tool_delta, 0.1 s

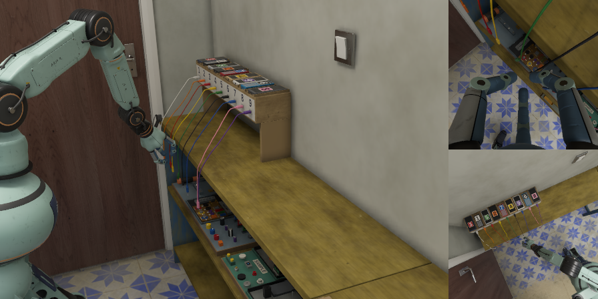R -253 719 1759, 35 81 46, 64 15 -75, 24, tips 0 -20 146, 17 10 147, -17 10 146. Base. Camera 1460, -2 37 93, 100 5 0

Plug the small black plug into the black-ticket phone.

R500500501503495487501t500500500i500500500m499500500 B500500500
